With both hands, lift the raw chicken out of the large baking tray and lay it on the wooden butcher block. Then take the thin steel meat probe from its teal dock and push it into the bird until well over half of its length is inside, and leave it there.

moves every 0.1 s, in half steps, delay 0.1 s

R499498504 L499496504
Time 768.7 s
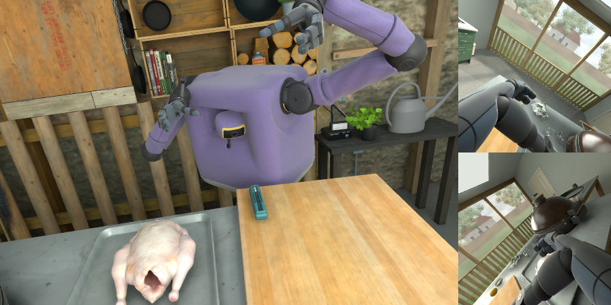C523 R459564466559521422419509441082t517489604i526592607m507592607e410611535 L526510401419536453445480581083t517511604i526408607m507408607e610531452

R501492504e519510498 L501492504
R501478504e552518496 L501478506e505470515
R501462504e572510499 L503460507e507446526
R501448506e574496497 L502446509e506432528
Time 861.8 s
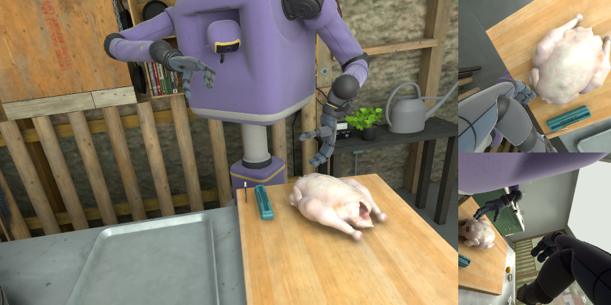C523 R474542465510574433587461470055t517505605i526576606m507576606e395510549 L547593457412543479461410479083t517511604i526408606m507408606e608548530

L412510551498518498500e480518490
L413512554496516497500e482518486
L415516554496516497500e473522490
L417518554496516499500e475520483
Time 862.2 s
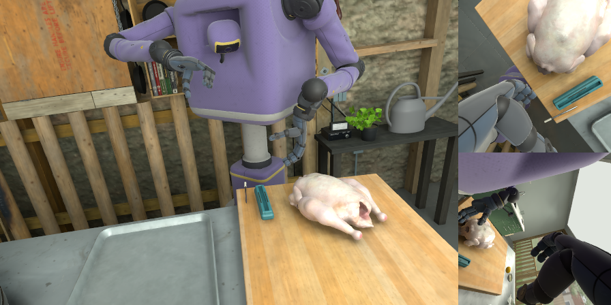C523 R474542465510574433587461470055t517505605i526576606m507576606e395510549 L528596468411545489456411485083t517511604i526408606m507408606e603553528

L415520554493516503500e475518485
L417522554493514505500e475520483
L419524555493512505500e467522491
L424530552491512504500e456520505
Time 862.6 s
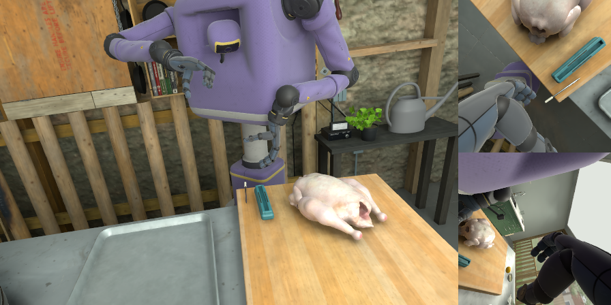C523 R474542465510574433587461470055t517505605i526576606m507576606e395510549 L511600478410544497456411493083t517511604i526408606m507408606e597557525

L445548538493510503500
L471568523498506502500
L490574510500502502500
L499566504
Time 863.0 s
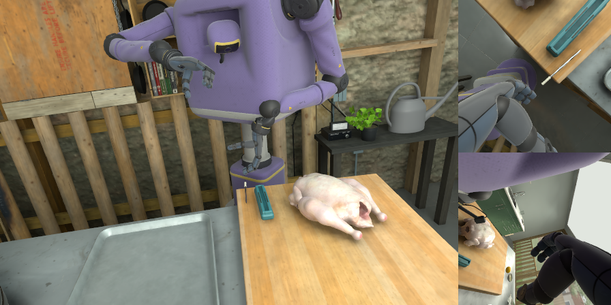C523 R474542465510574433587461470055t517505605i526576606m507576606e395510549 L496612488409542502458409501083t517511604i526408606m507408606e589560526

L504538501
hold
L502500500
hold
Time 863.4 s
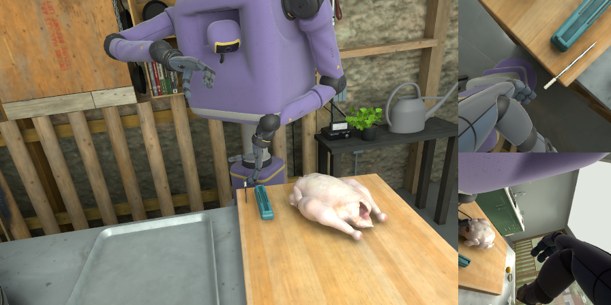C523 R474542465510574433587461470055t517505605i526576606m507576606e395510549 L496621488409541502459409501083t517511604i526408606m507408606e588561526

hold
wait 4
Lt500490502
Lt499480502
Lt498473503
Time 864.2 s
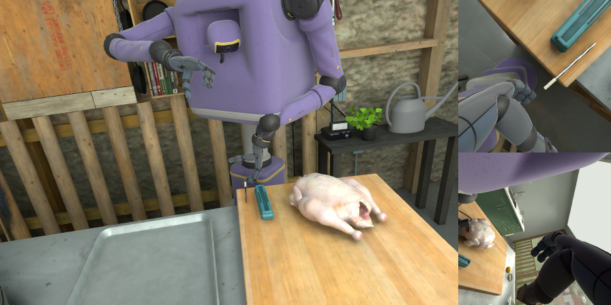C523 R474542465510574433587461470055t517505605i526576606m507576606e395510549 L496621488409542502458409501083t517506605i526408606m507408606e588561526

Lt499473500
Lt502472496
Lt504473493
Lt504474491
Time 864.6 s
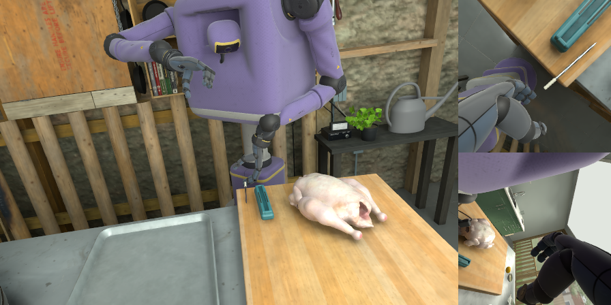C523 R474542465510574433587461470055t517505605i526576606m507576606e395510549 L496621488409542502458409501050t516473605i526408606m507408606e588561526

Lt504480491
Lt503483492
Lt502489494
hold
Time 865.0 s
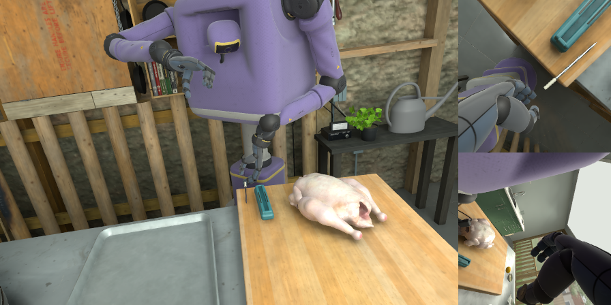C523 R474542465510574433587461470055t517505605i526576606m507576606e395510549 L496621488409542502458409501025t521449595i526408606m507408606e588561526

hold
hold
hold
Lt501500500
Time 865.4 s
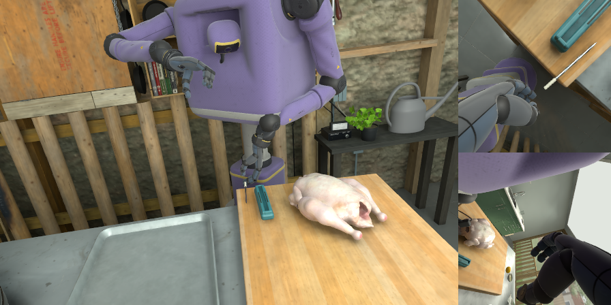C523 R474542465510574433587461470055t517505605i526576606m507576606e395510549 L496621488409542502458409501021t522444593i526408606m507408606e588561526

L502498500
hold
Lt501501500
Lt502502501
hold
L499498496t500502501
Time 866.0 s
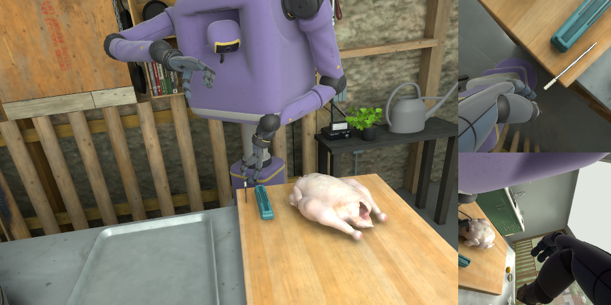C523 R474542465510574433587461470055t517505605i526576606m507576606e395510549 L496621488409542502458409501022t524445593i526408606m507408606e588561525

L495500483t500502501e497508477
L494500470500502500500
L495498464
L497498465t500502501
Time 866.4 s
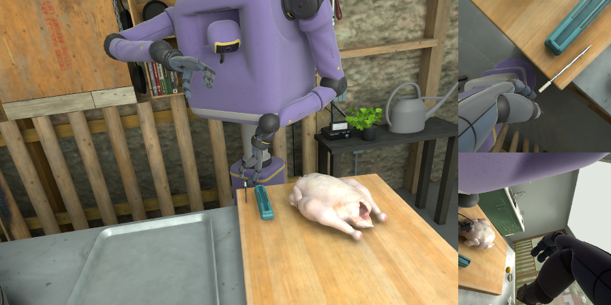C523 R474542465510574433587461470055t517505605i526576606m507576606e395510549 L495621484409542503458409501025t524448594i526408606m507408606e587563521

L500498471
L502498482
Lt500502501
hold
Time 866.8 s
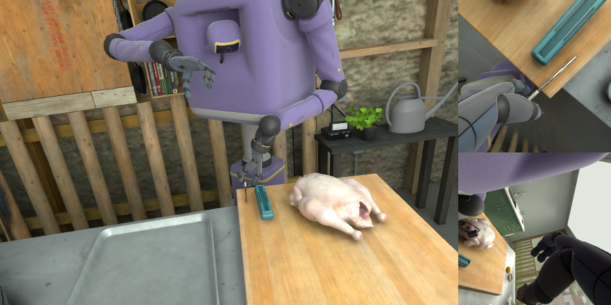C523 R474542465510574433587461470055t517505605i526576606m507576606e395510549 L495621478409542503458409501026t524449595i526408606m507408606e586564517

hold
Lt500502501i500504501m500504501
hold
hold
Lt500502501i500504501m500504501
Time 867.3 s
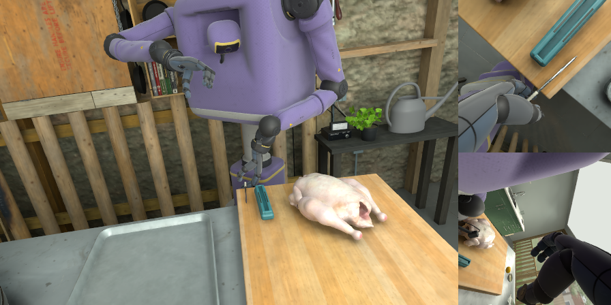C523 R474542465510574433587461470055t517505605i526576606m507576606e395510549 L495621477409542503458409501025t524452597i526411607m507411607e586564517

Lt500498499
Lt500496498i500504501m500504501
Lt499495498i500504501m500504501
Lt498495497
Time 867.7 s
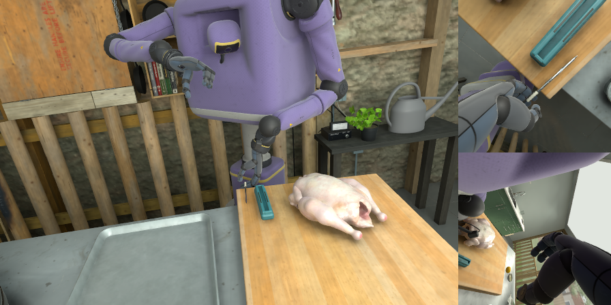C523 R474542465510574433587461470055t517505605i526576606m507576606e395510549 L495621477409542503458409501019t524450596i526415608m507415608e586564517

Lt498495497i500504500m500504500
Li500504500m500504500
Li500504500m500504500
Li500504500m500504500
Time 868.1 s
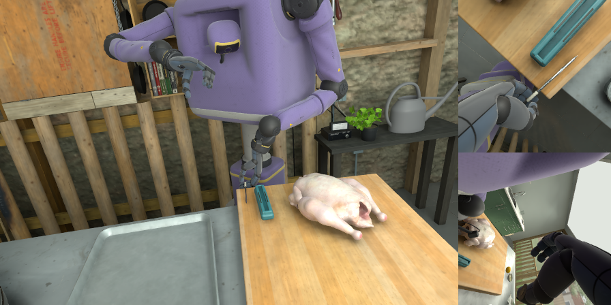C523 R474542465510574433587461470055t517505605i526576606m507576606e395510549 L495621477409542503458409501011t522445593i526419609m507419609e586564517

Li500504500m500504500
Li500504500m500504500
Li500504500m500504500
Li500504500m500504500
